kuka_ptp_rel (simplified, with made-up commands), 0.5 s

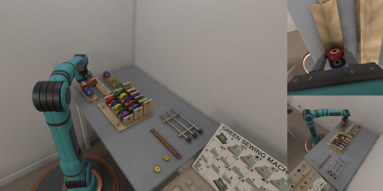R joints -82 -4 110 0 73 149, 140 544 52, 0 0 -100, 92 39 0, 55. Camera 246 -585 811, 24 76 -61, 96 -26 6

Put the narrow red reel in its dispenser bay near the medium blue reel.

PTP_REL {A1 0.37, A2 -0.92, A3 -4.28, A4 0.06, A5 5.26, A6 -0.39}
GRIP(45.0)
